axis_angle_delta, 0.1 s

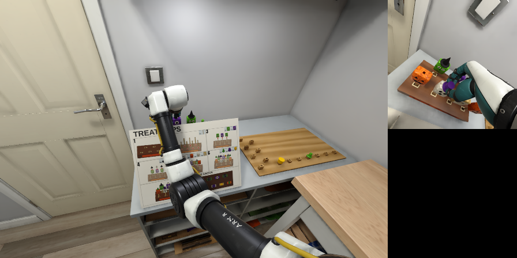R 667 -166 180, 6 2 -100, 98 -17 5, 14, tips 15 30 125, 24 59 126, 7 60 125, -10 41 60, -22 40 54. Base. Head -23 33. Camera 116 -38 579, 72 -33 -61, -40 -92 3

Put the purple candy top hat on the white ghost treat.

position: 0.0 0.0 -0.1; rotation: -0.06 1.00 0.00 0.1; gripper: 0.0; thumb: 0.1 0.5 -0.1; index: -0.1 -0.4 -0.1; middle: 0.0 -0.1 -0.1; ring: 0.0 0.0 0.0; little: 0.0 0.0 0.0
base: 0.0 0.0 0.0
